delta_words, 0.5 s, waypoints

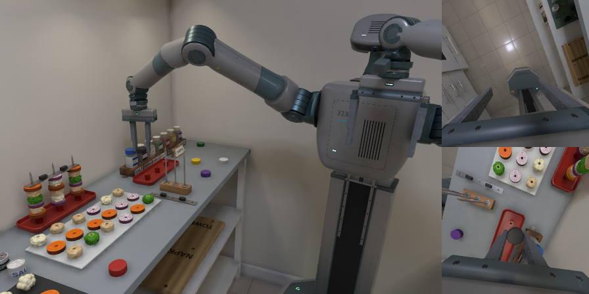R -315 423 1194, 1 100 0, -99 1 12, 43. L 396 233 718, 0 100 0, -80 0 60, 128. Base. Camera 563, 1 32 95, 100 -2 0

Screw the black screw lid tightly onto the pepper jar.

R left 40 up 5 away 123 ccw 2 close 8 L right 0
